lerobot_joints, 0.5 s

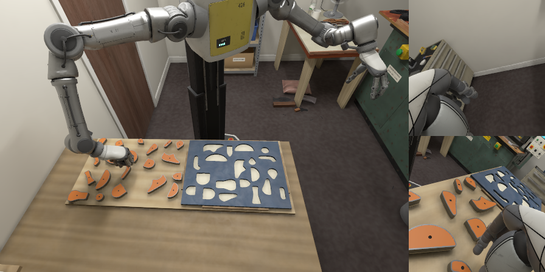R joints -5 100 -53 86 165 -50 -132, 228 -639 946, 0 0 -100, 34 94 0, 16, tips 15 28 134, 16 73 135, 7 47 80, -11 44 71. L joints 23 54 -17 129 40 -91 46, 582 339 1162, 0 0 -100, -100 0 0, 104, tips 9 10 133, 25 -112 135, 6 -113 135, -11 -113 131. Torso joints 916. Base. Camera 892 -568 1737, -58 30 -75, 51 86 -6
{"right_j1.pos": -4.5, "right_j2.pos": 99.9, "right_j3.pos": -53.1, "right_j4.pos": 86.1, "right_j5.pos": 165.1, "right_j6.pos": -50.0, "right_j7.pos": -131.8, "right_grip.pos": 16, "right_thumb_x.pos": 14.8, "right_thumb_y.pos": 27.8, "right_thumb_z.pos": 134.2, "right_index_x.pos": 16.2, "right_index_y.pos": 73.4, "right_index_z.pos": 135.3, "right_middle_x.pos": 6.9, "right_middle_y.pos": 46.9, "right_middle_z.pos": 80.0, "right_ring_x.pos": -10.8, "right_ring_y.pos": 43.7, "right_ring_z.pos": 71.3, "left_j1.pos": 22.6, "left_j2.pos": 53.9, "left_j3.pos": -16.6, "left_j4.pos": 128.6, "left_j5.pos": 40.0, "left_j6.pos": -90.9, "left_j7.pos": 45.5, "left_grip.pos": 100, "left_thumb_x.pos": 8.8, "left_thumb_y.pos": 9.9, "left_thumb_z.pos": 133.1, "left_index_x.pos": 24.9, "left_index_y.pos": -112.5, "left_index_z.pos": 134.8, "left_middle_x.pos": 6.5, "left_middle_y.pos": -112.5, "left_middle_z.pos": 135.3, "left_ring_x.pos": -11.4, "left_ring_y.pos": -113.3, "left_ring_z.pos": 131.3, "t1.pos": 915.5, "forward.pos": 0.0, "left.pos": 0.0, "turn_left.pos": 0.0}

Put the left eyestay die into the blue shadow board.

{"right_j1.pos": -7.6, "right_j2.pos": 98.3, "right_j3.pos": -49.6, "right_j4.pos": 85.7, "right_j5.pos": 163.3, "right_j6.pos": -49.6, "right_j7.pos": -131.1, "right_grip.pos": 16, "right_thumb_x.pos": 14.9, "right_thumb_y.pos": 27.6, "right_thumb_z.pos": 134.7, "right_index_x.pos": 16.0, "right_index_y.pos": 73.7, "right_index_z.pos": 135.4, "right_middle_x.pos": 6.9, "right_middle_y.pos": 46.8, "right_middle_z.pos": 80.0, "right_ring_x.pos": -10.0, "right_ring_y.pos": 43.2, "right_ring_z.pos": 71.4, "left_j1.pos": 22.5, "left_j2.pos": 53.8, "left_j3.pos": -16.7, "left_j4.pos": 128.7, "left_j5.pos": 39.9, "left_j6.pos": -90.9, "left_j7.pos": 45.5, "left_grip.pos": 100, "left_thumb_x.pos": 8.8, "left_thumb_y.pos": 9.9, "left_thumb_z.pos": 133.1, "left_index_x.pos": 24.9, "left_index_y.pos": -112.5, "left_index_z.pos": 134.8, "left_middle_x.pos": 6.5, "left_middle_y.pos": -112.5, "left_middle_z.pos": 135.3, "left_ring_x.pos": -11.4, "left_ring_y.pos": -113.3, "left_ring_z.pos": 131.3, "t1.pos": 916.3, "forward.pos": 0.0, "left.pos": 0.0, "turn_left.pos": 0.0}
